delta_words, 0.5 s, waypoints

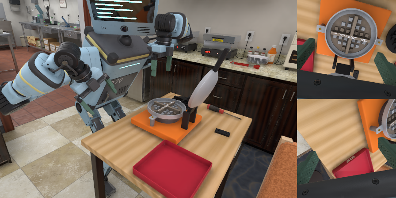R -162 312 632, 40 87 29, 62 -50 61, 110. L 72 238 826, 0 100 0, 61 0 79, 110. Base. Camera 520, 2 42 91, 100 -5 0

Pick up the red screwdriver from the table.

R right 107 up 79 away 65 tipaway 11 tipright 7 L right 0 B500500500
